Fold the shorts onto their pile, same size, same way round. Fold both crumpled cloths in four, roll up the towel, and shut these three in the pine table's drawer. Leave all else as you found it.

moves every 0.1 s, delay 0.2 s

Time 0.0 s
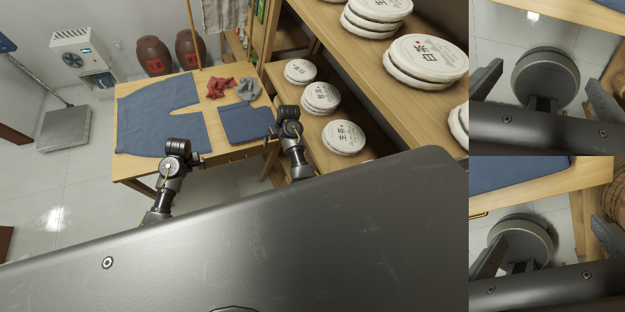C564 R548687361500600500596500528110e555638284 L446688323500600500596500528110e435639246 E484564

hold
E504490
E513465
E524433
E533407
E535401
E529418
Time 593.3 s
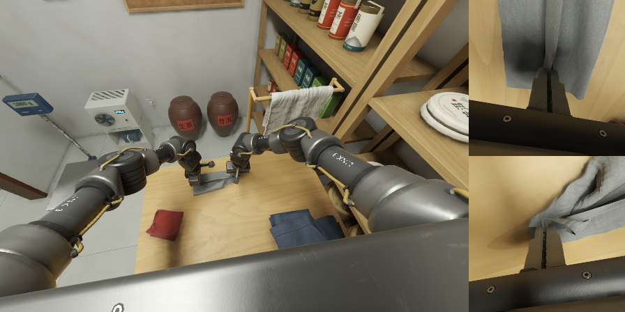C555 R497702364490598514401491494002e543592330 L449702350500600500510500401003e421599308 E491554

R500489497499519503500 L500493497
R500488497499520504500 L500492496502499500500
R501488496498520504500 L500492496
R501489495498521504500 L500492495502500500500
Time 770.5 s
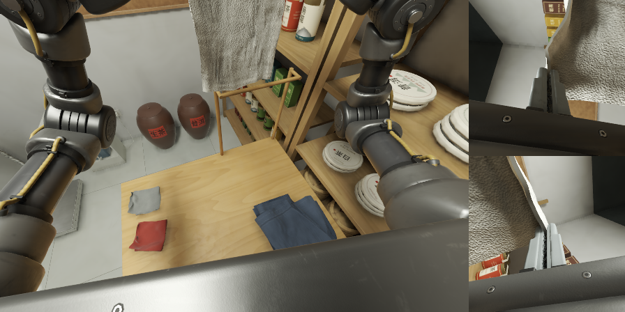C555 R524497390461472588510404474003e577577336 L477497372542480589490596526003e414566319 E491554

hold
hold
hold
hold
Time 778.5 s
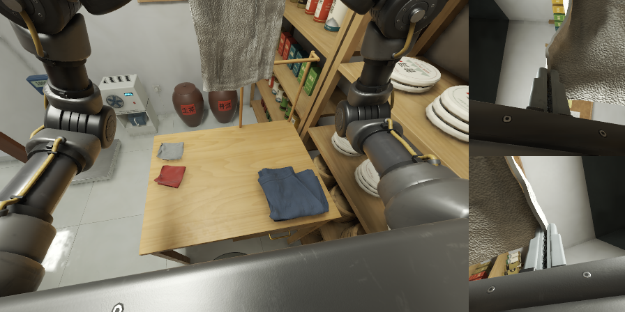C555 R524497390461472588510404474003e577576336 L477497372542481589490596526003e414566319 E491554

hold
hold
hold
R499503500499500500500 L499503501499500500500
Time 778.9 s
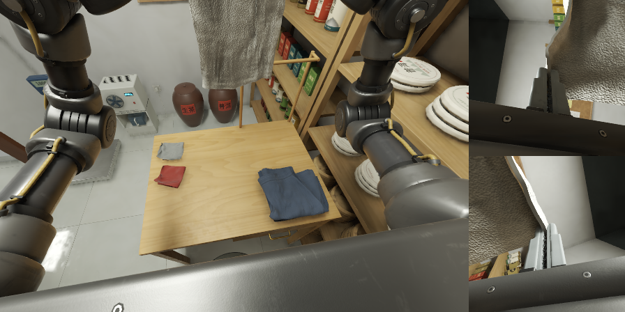C555 R524497390461472588510404474003e577576336 L477497372542481589490596526003e414566319 E491554

R498507500498501500500 L497508502498501500500
R496514501497502499500 L494514505497502499500
R494520501496502499500 L492520507496502499500
R491526502495503498500 L490526510495503499500
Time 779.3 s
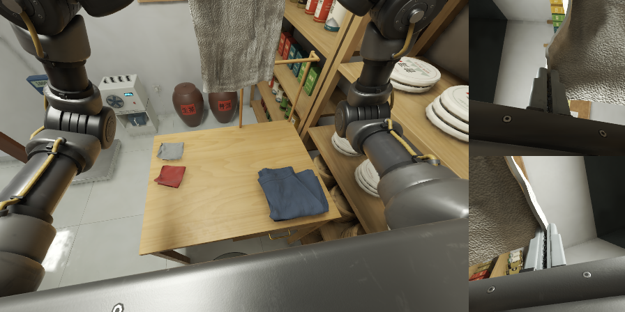C555 R523499390462474588510404476003e577577336 L476499373542482589491597524003e413567318 E491554

R491531503493503498500 L489531511493503499500
R490533504492504498500 L488533511493504498500
R491533504492504499500 L489533511492504498500
R491534504492504498500 L489534511492504498500
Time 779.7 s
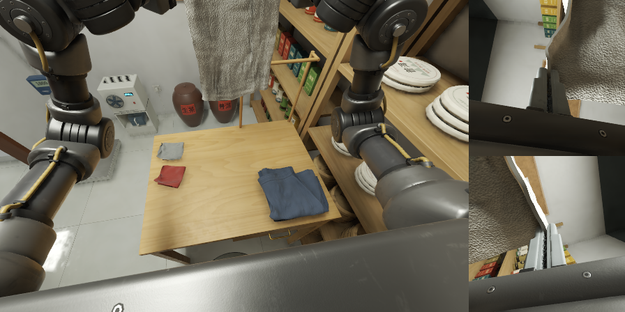C555 R520509391464481591506402482003e576580335 L473509376545487588493598517003e410573316 E491554

R490534504492504498500 L489533511492504498500
R490534504492504498500 L488534511492504498500
R490535505492504498500e490516495 L488535511492504498500
R490535505492504498500e493515495 L489535510492504498500
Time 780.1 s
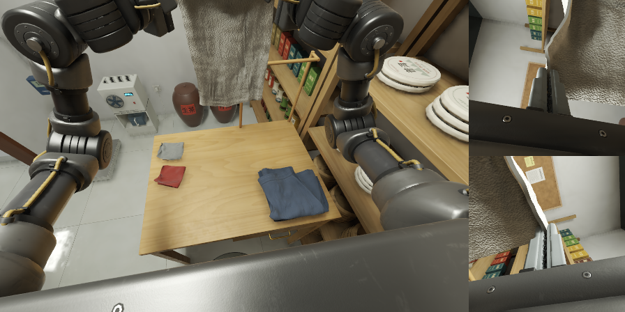C555 R517521392469491595504400492003e573584334 L468522381550495587497600508003e405581313 E491554

R491535505492504498500e496512496 L489534509493504498500
R491534505492504498500e501508497 L489534509492504498500
R491535506492504497500e503507498 L490534509492504498500
R490536506492503497500e504505498 L490534509492504499500
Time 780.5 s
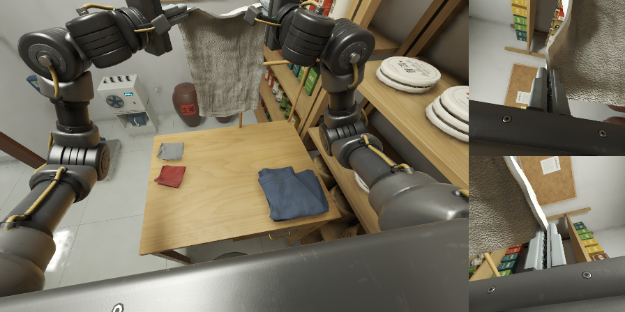C555 R514535394474501597501400502003e571590332 L464535385554502584500600498003e402588309 E491554

R491536505492503498500e504505499 L490535509493503499500
R491534505492503499500e504504499 L489534509493502498500
R490535506492502498500e504503500 L489535509492502498500e498515492
R489535507493501498500e506499500 L488534509493501499500e497513492
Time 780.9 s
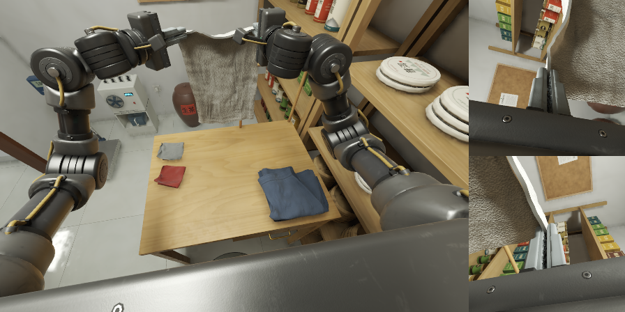C555 R510548396478512597498401512003e573591331 L460548388558508581501599489003e399593305 E491554

R488535508493500499500e506498501 L488535509493500499500e496512492
R487536509493500499500e505497501 L487535510493500499500e495511491
R486536509493500499500e503497501 L486535510493500499500
R486535509493500499500e501497501 L486534509493500499500
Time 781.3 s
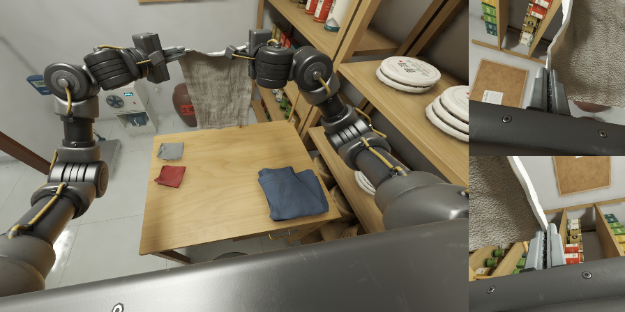C555 R505563399480522596497402522003e576590331 L455563392560515579503598478003e397599301 E491554

R486535510492499499500e497498502 L487536509492500499500
R487535510492499499500e496500502 L487535508493500499500
R488536509493500499500e495502501 L488535508493500499500
R489536508493500499500e494504500 L489536507493499499500
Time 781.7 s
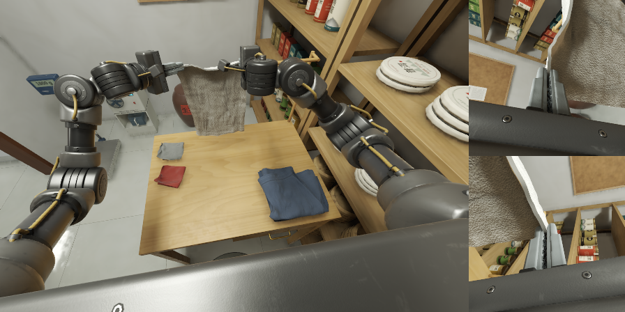C555 R501574402481530593495405529003e577588332 L451575395560521577505595470003e396602299 E491554

R489536507493500499500e493505499 L490535507493499499500
R491535506493500499500 L492535505493500499500
R492536505493500499500 L493535504493500499500
R496535503493500499500 L495536502492500499500
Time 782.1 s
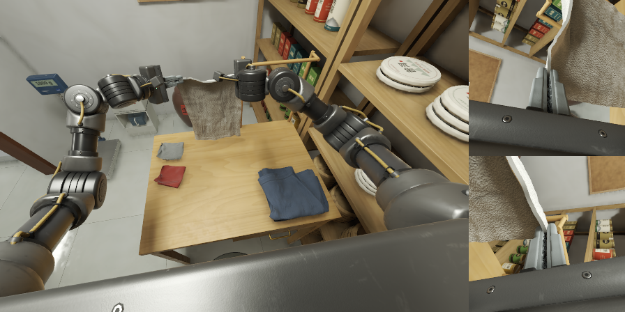C555 R496590406481539590494408539003e574589331 L446590398560528575506592461003e395605296 E491554

R497536501492499499500 L497536501492500499500
R499535498492500499500 L499535498493500499500
R501536494492500499500 L501535494493500499500
R501536489492500499500 L502536490492500499500
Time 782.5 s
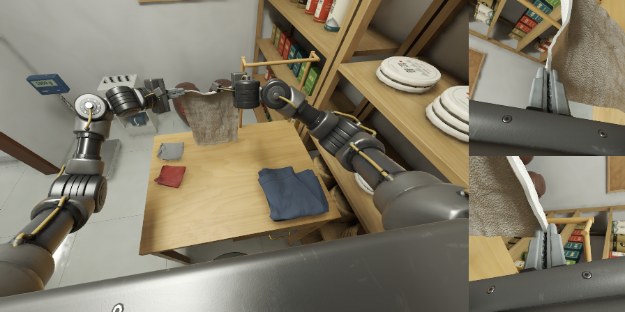C555 R495602407481547586493412546003e573592330 L445602399561533572507588454003e395606295 E491554

R502536486492500499500 L502535486492500499500
R502535484492500499500 L503535483492500499500
R503535483492500498500 L503535482492500499500
R503533482492500498500 L503534482492500499500
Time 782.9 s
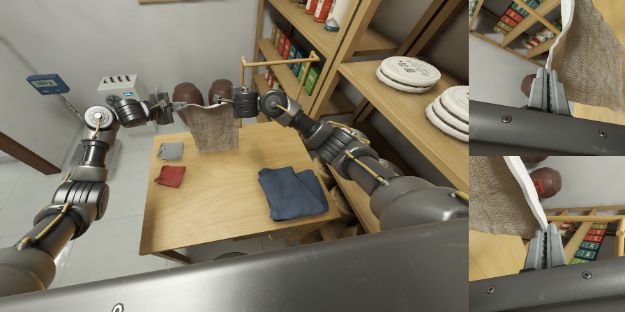C555 R495615403482556581492417555003e571598327 L445615395561539569509583445003e396610291 E491554

R503532482492500499500 L502532482492500499500e503513488
R503532480493500499500 L502532481492500499500
R503531480493500499500 L503530480493500499500
R504531478493500499500 L504530478493500499500
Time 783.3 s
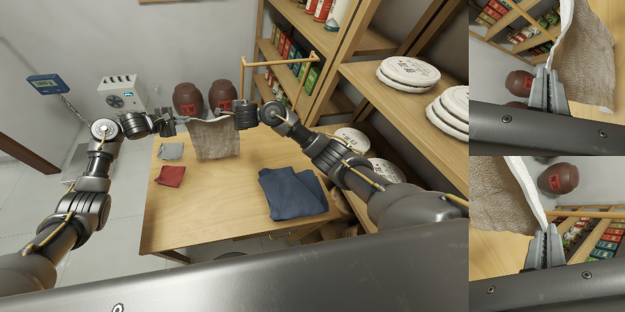C555 R496629395483564575490424564003e570608321 L446630388562546564510576436003e396617285 E491554

R503530477492500499500 L504530476493500499500
R503529476493500499500 L503530475493500499500
R503528475493500499500 L503529475493500499500
R504528474493500499500 L503528475493501499500
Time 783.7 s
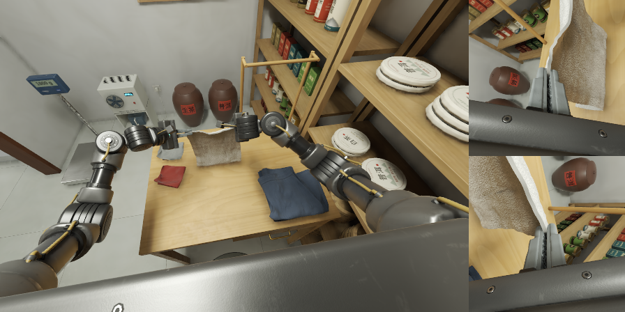C555 R497640388484571569489429570003e570613317 L448640380562550561511571430003e396620280 E491554

R504528473492500498500 L504527474492501499500
R504528473493500498500 L505526473492500499500
R504527473493500499500 L505527472492500499500
R504526473493500499500 L504526472493500499500
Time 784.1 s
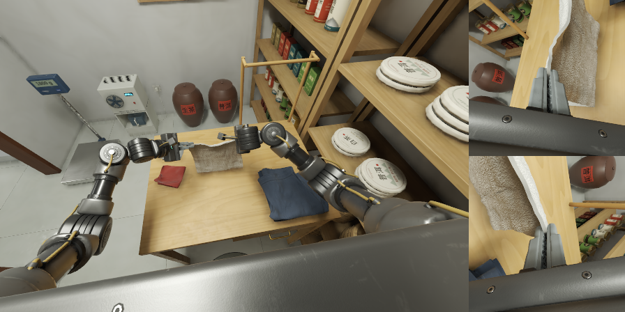C555 R499650378485577562488436576003e569620310 L449650370563554555511564424003e396625274 E491554

R504525472492500499500 L504525472493500499500
R504525472492500498500 L504524472493500499500e503511481
R504524472492500499500e493516480 L504525472492500499500
R504524471492501499500e493515480 L505524471492500499500
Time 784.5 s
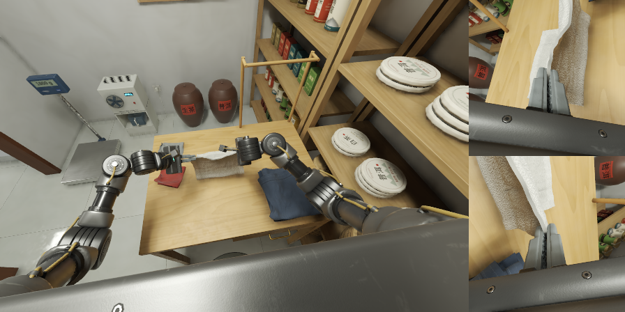C555 R500660367486582555487443581003e567627302 L451660360564558550512557418003e396629266 E491554

R505524471492500499500e492515477 L505523471492500499500
R505524469492500498500e488517471 L505523469492500499500
R505522469492500498500e486518468 L504522469492500499500
R504521468492500498500e484518464 L504521468492500499500
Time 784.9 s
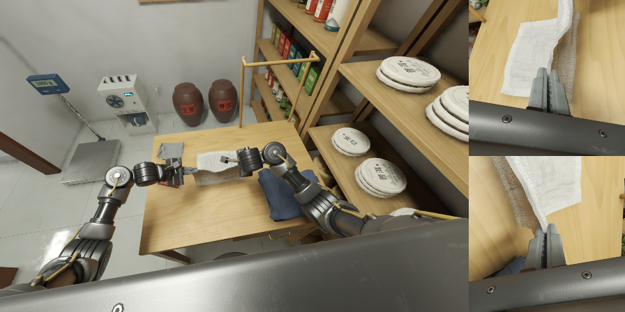C555 R502670355487588546487453587003e564634290 L452670347565563544513547413003e397633257 E491554

R504521468492500499500e485517461 L504521468492501499500
R504520468492500499500e486516462 L505520467492501499500
R505519468492501499500e486513464 L505519467492500499500
R505518467493500498500e487510465 L506517467493500499500
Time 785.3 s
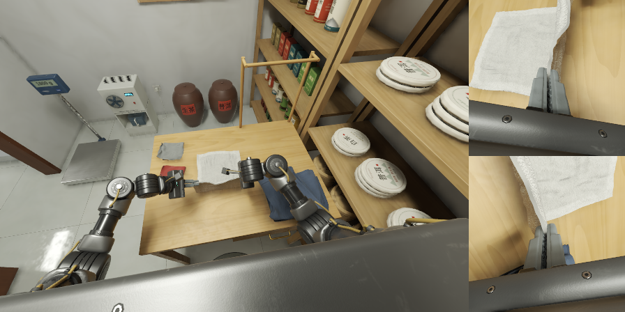C555 R504677345489592538486461591003e560639280 L454677337566565538514539409003e397635252 E491554

R505516467493500498500e489509465 L505516467493500498500
R505515466493500499500e490507465 L505515466493500498500
R505514466493500499500e491505467 L505514466493500499500
R505513465494500499500e492504468 L506514465493500499500
